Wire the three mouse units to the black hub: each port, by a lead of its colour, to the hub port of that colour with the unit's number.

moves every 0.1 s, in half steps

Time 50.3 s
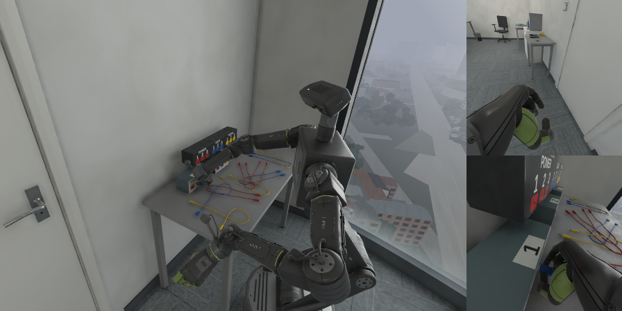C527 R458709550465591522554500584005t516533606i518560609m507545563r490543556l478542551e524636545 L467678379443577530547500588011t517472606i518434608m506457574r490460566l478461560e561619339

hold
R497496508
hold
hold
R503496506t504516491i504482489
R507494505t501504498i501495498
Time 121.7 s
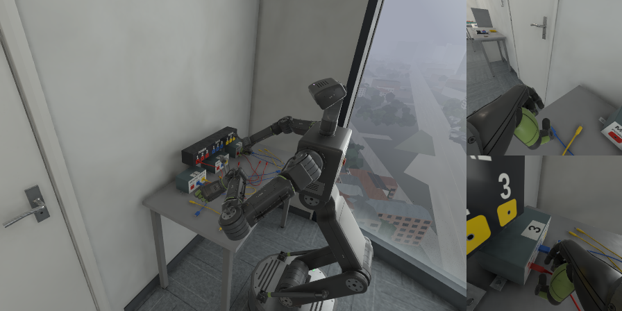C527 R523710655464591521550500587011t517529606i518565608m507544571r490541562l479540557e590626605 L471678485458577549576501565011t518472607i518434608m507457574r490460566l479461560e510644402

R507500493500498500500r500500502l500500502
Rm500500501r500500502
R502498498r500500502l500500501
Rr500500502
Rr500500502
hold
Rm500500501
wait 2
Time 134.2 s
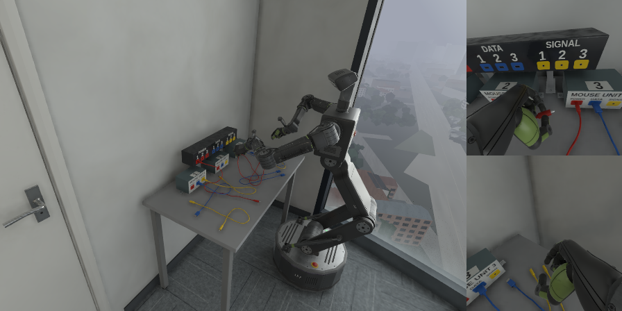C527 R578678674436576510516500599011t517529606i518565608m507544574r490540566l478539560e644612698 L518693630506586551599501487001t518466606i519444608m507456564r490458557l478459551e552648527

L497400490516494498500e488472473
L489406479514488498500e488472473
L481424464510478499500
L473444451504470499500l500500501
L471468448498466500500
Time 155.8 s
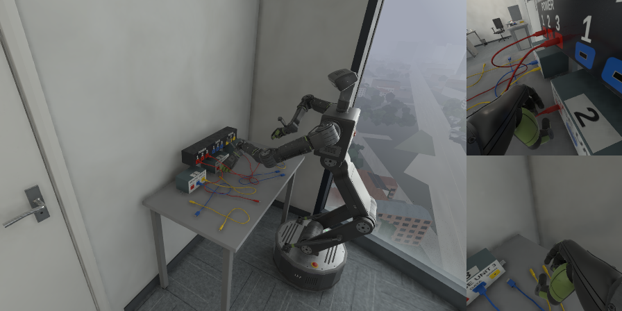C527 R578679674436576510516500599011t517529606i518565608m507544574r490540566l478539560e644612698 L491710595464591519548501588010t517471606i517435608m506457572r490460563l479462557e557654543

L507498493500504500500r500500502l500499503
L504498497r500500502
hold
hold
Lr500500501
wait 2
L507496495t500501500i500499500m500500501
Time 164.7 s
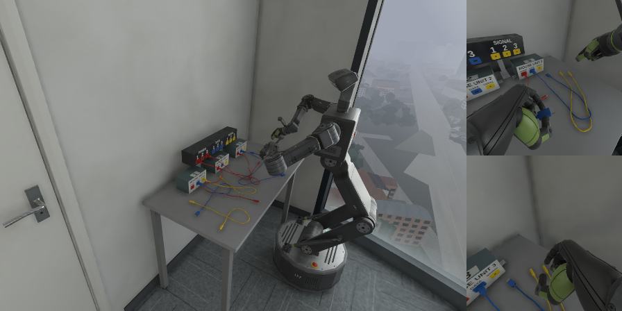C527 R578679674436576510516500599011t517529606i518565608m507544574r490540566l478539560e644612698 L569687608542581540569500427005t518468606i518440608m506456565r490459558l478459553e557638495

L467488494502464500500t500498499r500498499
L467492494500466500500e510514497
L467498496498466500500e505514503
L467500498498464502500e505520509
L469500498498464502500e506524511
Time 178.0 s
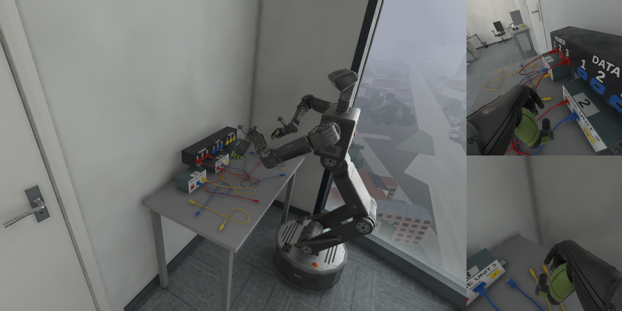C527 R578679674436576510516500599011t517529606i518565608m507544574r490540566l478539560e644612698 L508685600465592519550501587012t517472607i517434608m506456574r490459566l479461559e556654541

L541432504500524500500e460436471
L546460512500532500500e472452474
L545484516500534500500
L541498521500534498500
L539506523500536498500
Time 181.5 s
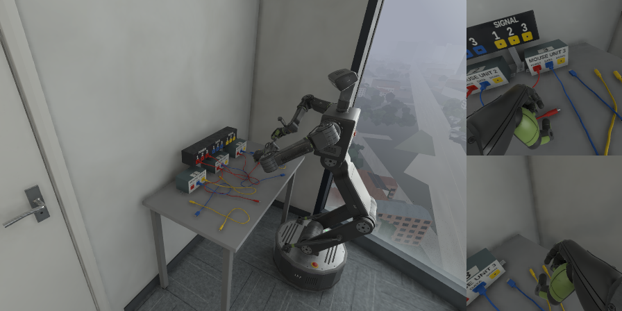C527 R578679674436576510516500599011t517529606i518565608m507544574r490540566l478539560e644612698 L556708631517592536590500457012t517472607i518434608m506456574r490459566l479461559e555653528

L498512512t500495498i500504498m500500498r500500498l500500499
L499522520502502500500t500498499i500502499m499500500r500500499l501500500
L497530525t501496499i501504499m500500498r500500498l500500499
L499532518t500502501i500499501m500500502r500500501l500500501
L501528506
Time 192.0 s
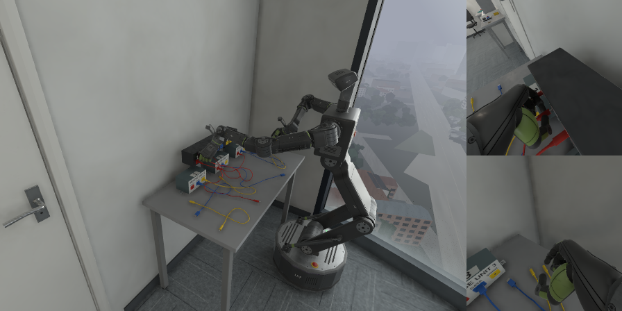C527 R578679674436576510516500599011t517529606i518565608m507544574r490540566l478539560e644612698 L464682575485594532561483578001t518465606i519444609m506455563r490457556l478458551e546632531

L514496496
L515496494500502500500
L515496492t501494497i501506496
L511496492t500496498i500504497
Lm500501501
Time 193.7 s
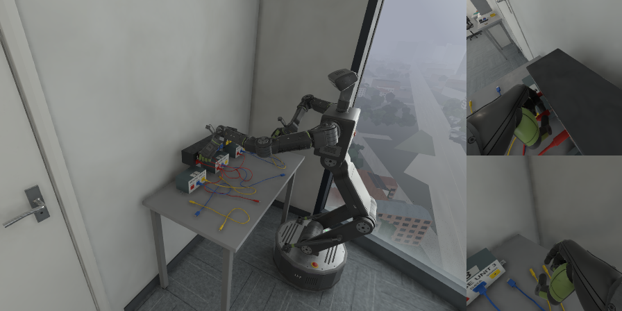C527 R578679674436576510516500599011t517529606i518565608m507544574r490540566l478539560e644612698 L464682575487594532563483576001t517465606i518443608m507456564r490458557l478458552e546632530

L501496504i501507496r500499499
Lt502493497l500500499
Lt502492496i502508495m500500499
Lt502491496i502509495
L502494502
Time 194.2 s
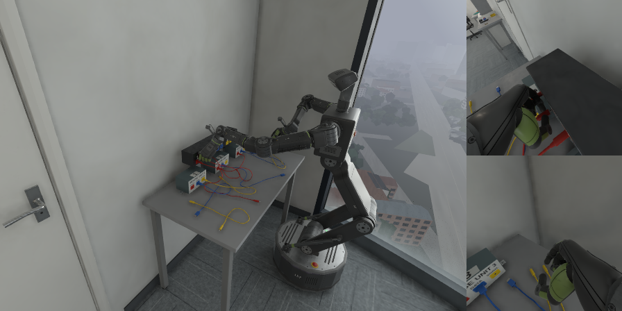C527 R578679674436576510516500599011t517529606i518565608m507544574r490540566l478539560e644612698 L463682575487594532563483576001t518465606i519443608m507455563r490457556l478458551e546632530

L508494499
L514496496
L517496494
L517496492t501492496r500500499
Lt501495497i501506496
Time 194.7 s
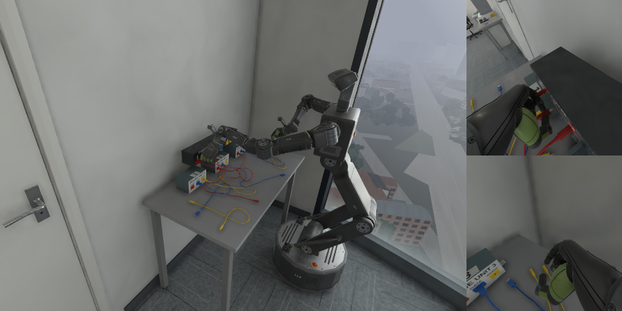C527 R578679674436576510516500599011t517529606i518565608m507544574r490540566l478539560e644612698 L466681574487594532564483575000t518465606i519444608m507455563r490457556l478458551e546632526

Lt500497498i500504497
L502498498m500500501r500500501l500500501
Li500504498
hold
hold
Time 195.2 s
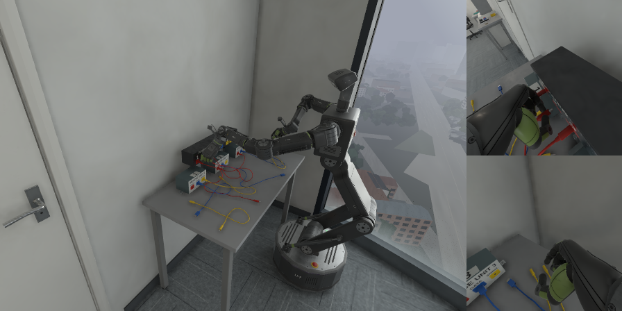C527 R578679674436576510516500599011t517529606i518565608m507544574r490540566l478539560e644612698 L466682574487594532563483575001t518466606i519444608m507455564r490457557l478458552e547633526

hold
L496500503500494500500
L493504505500490502500
L491504509500490502500
L491502507
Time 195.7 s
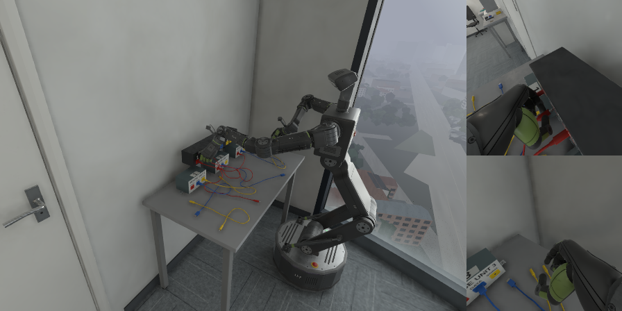C527 R578679674436576510516500599011t517529606i518565608m507544574r490540566l478539560e644612698 L464683575484594531559483579001t518466606i519444608m507455564r490457557l478458552e546632530

L493500505500498500500
L494500503t501495498
L496500501500500500500t501494497i501505497l501500500
Lt501493497i501506497
Lt501492496i501507496m500500499r500500499
Lt502491496l500500499
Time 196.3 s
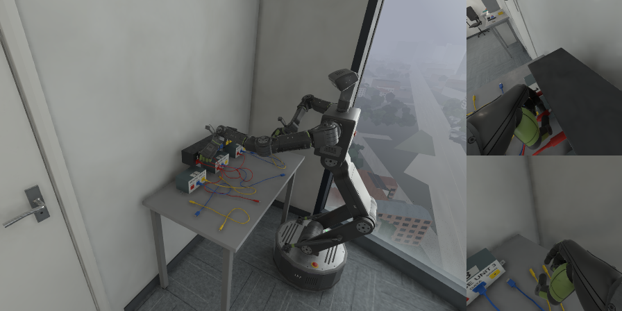C527 R578679674436576510516500599011t517529606i518565608m507544574r490540566l478539560e644612698 L463683576484594530558484580001t518466606i519444608m507455563r490457557l478458552e546632533

Lt502490495i502508495
L500500498
L504500497
L509498493
L515498490
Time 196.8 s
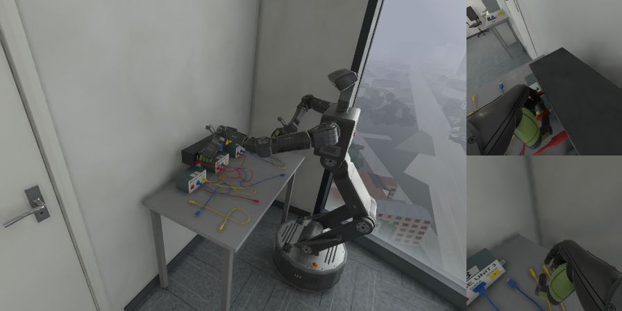C527 R578679674436577510516500599011t517529606i518565608m507544574r490540566l478539560e644612698 L464683575483594531558484580001t519465606i520444608m507455563r490457556l478458551e546632531

L515500490t501492497i501507496
L511498492t501495498i500505497
Lt501494498
Lt501495498
L502498500t500496498i500504498
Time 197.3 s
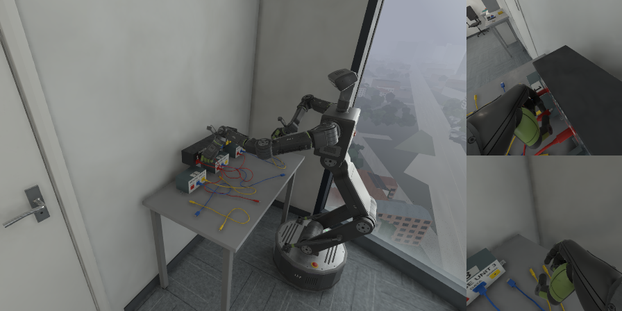C527 R578679674436576510516500599011t517529606i518565608m507544574r490540566l478539560e644612698 L466683574484594531558484580001t519466607i519444608m507455563r490457556l478458551e547633528

Lm500500501l501500501
Lr500500501
hold
hold
L498494502500504500500
L493492505500506500500
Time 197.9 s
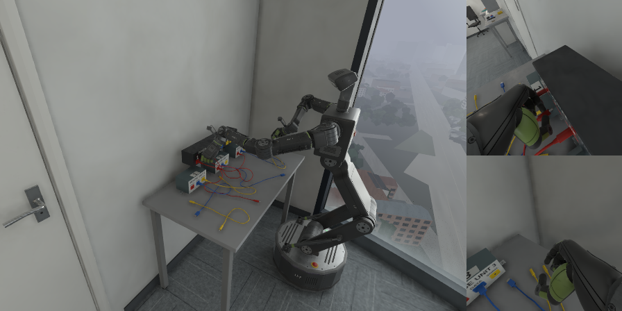C527 R578679674436576510516500599011t517529606i518565608m507544574r490540566l478539560e644612698 L466683574484594531559484579001t518466607i519444608m507455564r490457557l479458552e547633528

L489494508502506500500t501495498
L491496507
L495496505
L497496505
Lt501494497i501505497r499500499
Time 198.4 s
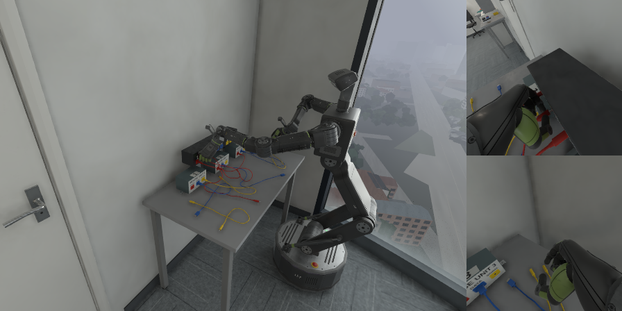C527 R578678674436576510516500599011t517529606i518565608m507544574r490540566l478539560e644612698 L463682575485594532561483577001t518466607i519444608m507455564r490457557l479458552e546632531

Lt501493496i501506496
Lt501492496i501507496m500500499l500500499
Lt502491496i502508495
hold
L506496497
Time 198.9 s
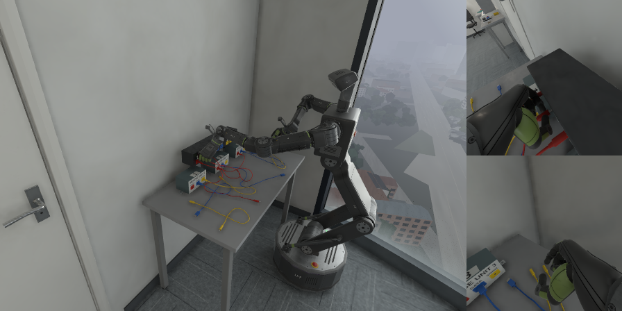C527 R578679674436576510516500599011t517529606i518565608m507544574r490540566l478539560e644612698 L463682575485594532561483578001t518465607i519444608m507455563r490457556l478458551e546632531

L511496494
L515496492
L517496494t500494497i500507496e500498482
L513498494t500496498i500504497
Li500504498m500500501l500500501
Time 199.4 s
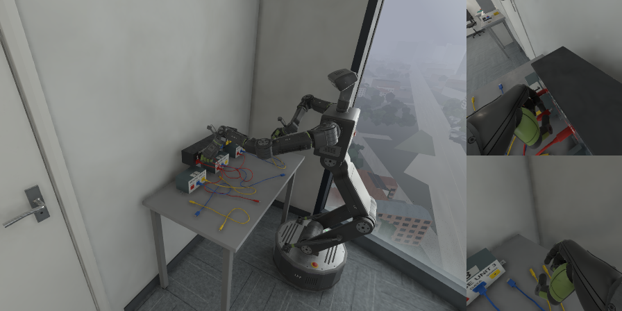C527 R578679674436576510516500599011t517529606i518565608m507544574r490540566l478539560e644612698 L466682574485593532561483577001t519465607i519444608m507455563r490457556l478458551e546632527

hold
Lr500500501
L502496500
hold
hold
hold
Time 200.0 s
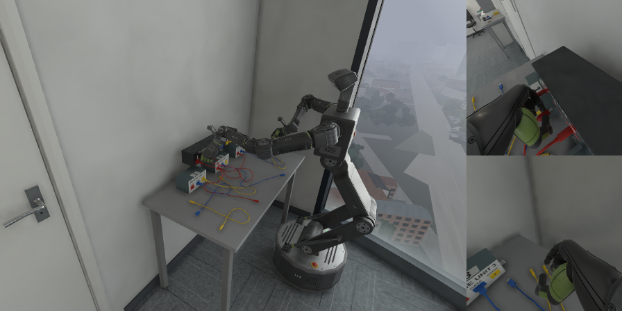C527 R578679674436576510516500599011t517529606i518565608m507544574r490540566l478539560e644612698 L466682574485594532561483577001t519465607i518444608m507455563r490457557l478458552e546632526

L496502503498494500500
L491506505498486500500
L489504508500488500500
L489504506500492500500m500500501
L490502503t500494497i501505497r500500499
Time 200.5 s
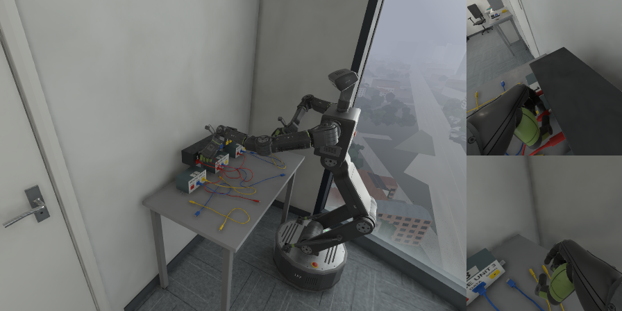C527 R578679674436576510516500599011t517529606i518565608m507544574r490540566l478539560e644612698 L464683576483594530554484582001t518466607i519444608m507455564r490457557l478458552e546632534

L494502501i501506497m500500499
L494502499t501492496i501506496l501500499
Lt501491496i501507496
Lt502490495i502508495
hold
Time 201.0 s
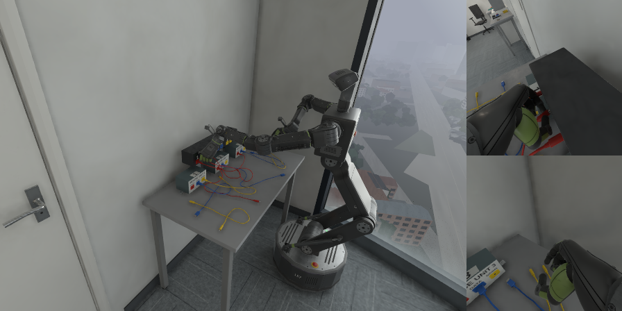C527 R578679674436576510516500599011t517529606i518565608m507544574r490540566l478539560e644612698 L463683576482594529554484583001t518466607i519445608m507455563r490457556l478458551e546631535

hold
L500502498
L503502495
L509502493
L515502490
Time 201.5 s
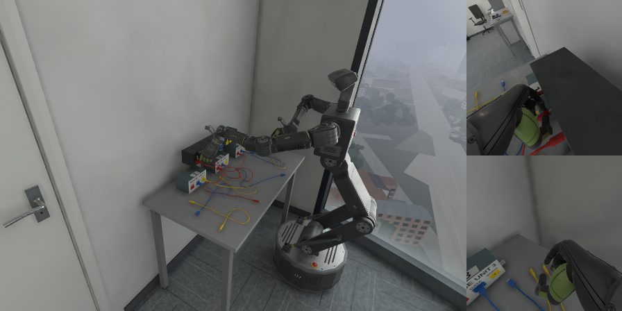C527 R578679674436577510516500599011t517529606i518565608m507544574r490540566l478539560e644612698 L464683575482594530554484582001t519466606i520445608m507455563r490457556l478458551e546632533

L514500488
L511500490
hold
hold
hold
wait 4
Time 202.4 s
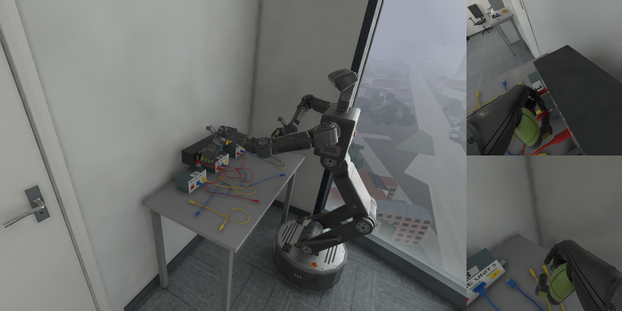C527 R578679674436576510516500599011t517529606i518565608m507544574r490540566l478539560e644612698 L466683574482594530555484582001t519466606i520445608m507455563r490457556l478458551e546633530

L503498495502502502500
L505496495505504505500
L507492495507508509500
L507490495508512513500t501492497i500507496r500499499
L507490495508512511500t501495498i500504497
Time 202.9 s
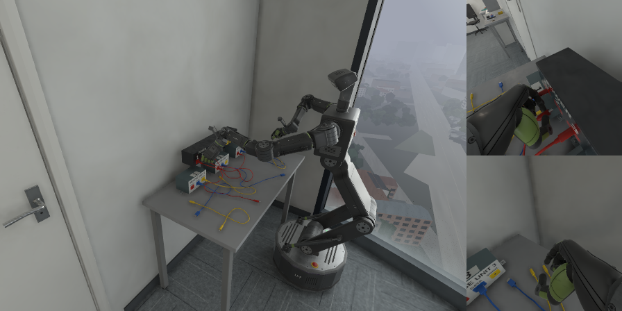C527 R578679674436576510516500599011t517529606i518565608m507544574r490540566l478539560e644612698 L466682573478591534560485578001t519466606i519445608m507455563r490457556l478458551e547634522

L506492497505508507500t501496498
L504494499i501503498m500500501r500500501l500500501
L504496501r500501501
hold
hold
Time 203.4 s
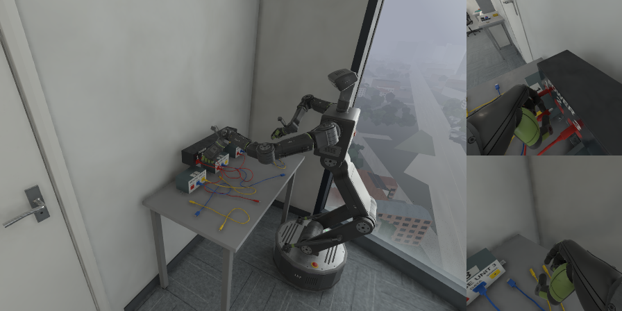C527 R578679674436576510516500599011t517529606i518565608m507544574r490540566l478539560e644612698 L467681573476590537563485576001t519466606i519444608m507455564r490458557l478458552e548635519

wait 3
L498498502
L495498505
L491498509500502502500
L489498510
L489498508
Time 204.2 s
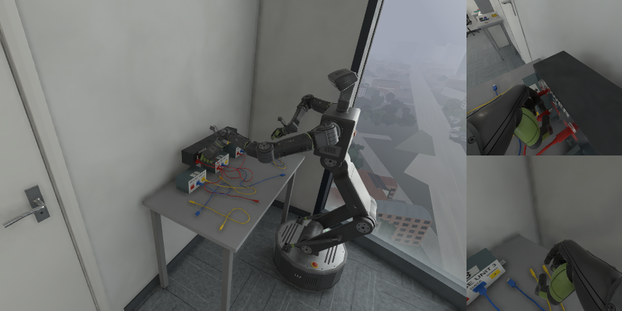C527 R578679674436577510516500599011t517529606i518565608m507544574r490540566l478539560e644612698 L465682575476590537564486575001t519466606i519444608m507455564r490458557l478458552e548635522

L493496507
L497496505
hold
Lt500494498i500505498
Lt501494497i501505497
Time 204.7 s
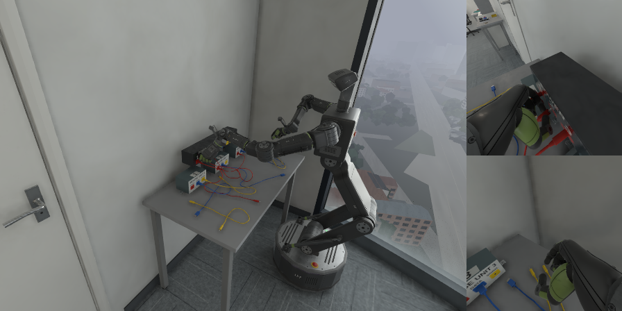C527 R578678674436576510516500599011t517529606i518565608m507544574r490540566l478539560e644612698 L463682576476590537564486575001t519466606i519444608m507455564r490458557l478458552e547635524

Lt501493497i501506497r500499499
Lt501492496i501507496m500500499l500500499
Lt501491496i501508496
L500496500i501508495
hold
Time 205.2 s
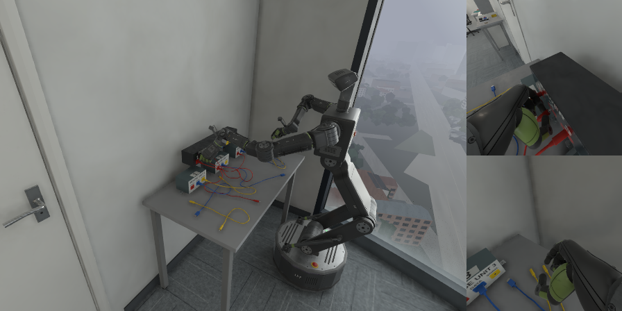C527 R578679674436576510516500599011t517529606i518565608m507544574r490540566l478539560e644612698 L463682576476590537564486575001t518466607i519444608m507455563r490457556l478458551e547635524

L498496500
L496496501
hold
hold
hold
Lt503484491i503513491m500500501r500500501l501500501
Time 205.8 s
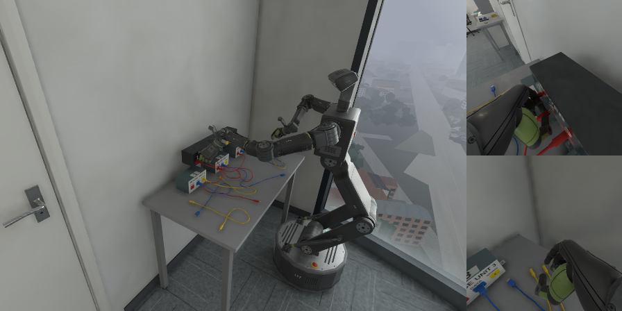C527 R578679674436576510516500599011t517529606i518565608m507544574r490540566l478539560e644612698 L463682575476590537564486576001t518466607i519444608m507455563r490457556l478458551e547635524

Lt504476485i505520485
L499496504t505474483i506522483
L497494506500498500500t505474482r500500499
L493494511i506523482m500500499l500500499
L490494514500498500500t505476484
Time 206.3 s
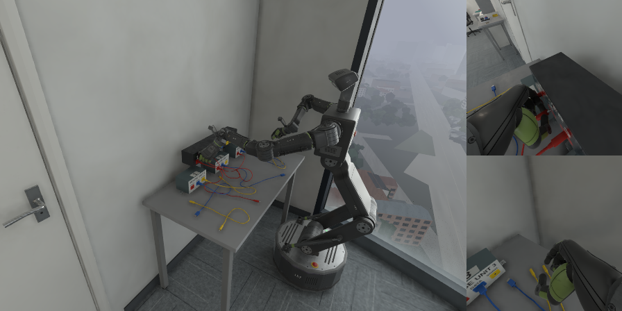C527 R578678674436576510516500599011t517529606i518565608m507544574r490540566l478539560e644612698 L463682576476590537563486576000t517464606i519444608m507455563r490457556l478458551e547635526

L488492514
L488492516
Lt506476484
hold
hold
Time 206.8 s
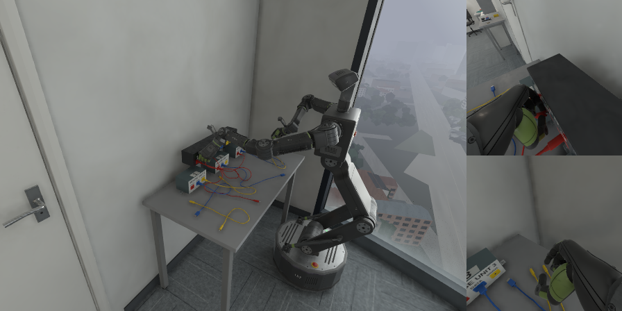C527 R578679674436576510516500599011t517529606i518565608m507544574r490540566l478539560e644612698 L461682576476590536562486577000t511462605i519444608m507455563r490457556l478458551e547634528

hold
hold
hold
L503496506t511481488i505519485
L505500503t505491496i502509495
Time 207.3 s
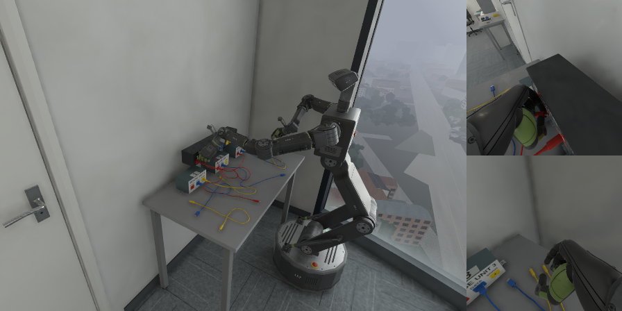C527 R578679674436576510516500599011t517529606i518565608m507544574r490540566l478539560e644612698 L461682577476590537562486577000t510462604i519445608m507455563r490457556l478458551e547634528

L504500501t500501500i500499500
L504498499t500503500i500498500
L508498499500496500500t499504501i499496500
L515500494500490500500t503509501i499491499m500501504r500501504l500501503
L525500489498484498500t506508501i498491499m500501506e499496494
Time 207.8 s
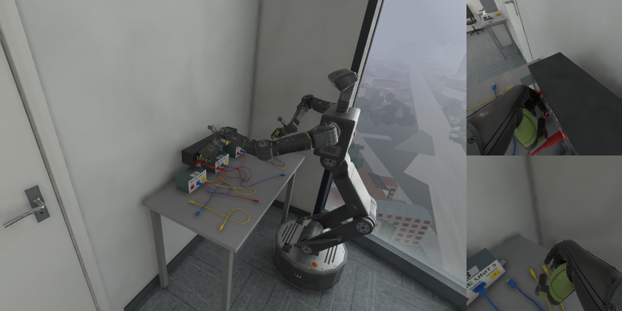C527 R578679674436577510516500599011t517529606i518565608m507544574r490540566l478539560e644612698 L463682577474590536560486579005t509468606i518440608m507455563r490457557l478459551e547635527

L529498488498482498500t507503500i499494499r500502507l501502506
L525500489498482498500t505500501m500500506r500500504l500501504
L519502491500486498500m500500506r500499503l500500503
L512498496i500501500r500500502l500500502
Lt501500500
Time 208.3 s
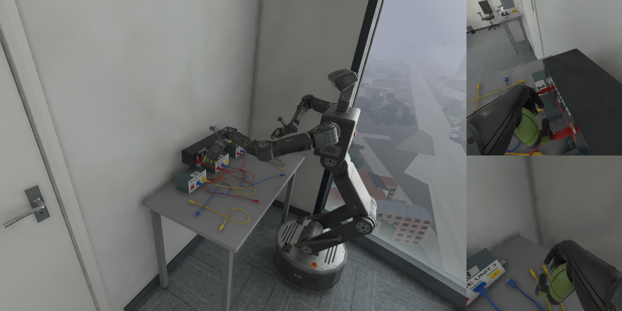C527 R578679674436576510516500599011t517529606i518565608m507544574r490540566l478539560e644612698 L468683574471590531549486586011t517471607i517434607m507456573r490458563l478460557e547635526

hold
Lr500501501l501500501
Lr500501501
Lr500501501
Lr500500501l500501501
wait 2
L508496497t500501500i500499500
L517492492
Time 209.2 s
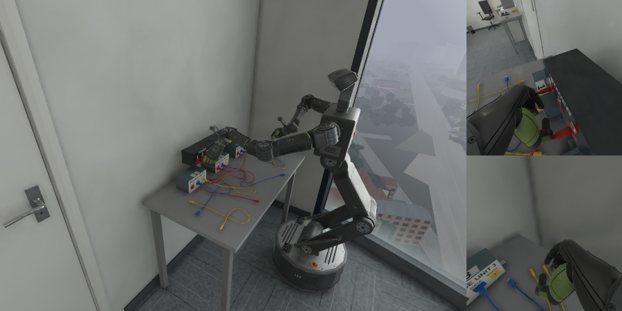C527 R578679674436576510516500599011t517529606i518565608m507544574r490540566l478539560e644612698 L468682574471590531549486586010t517471606i517435608m507456574r490459566l479461560e547635525

L532486483498500500500
L547480475498500502500
L558474464495500505500
L561470457491500505500
L548474467492500503500
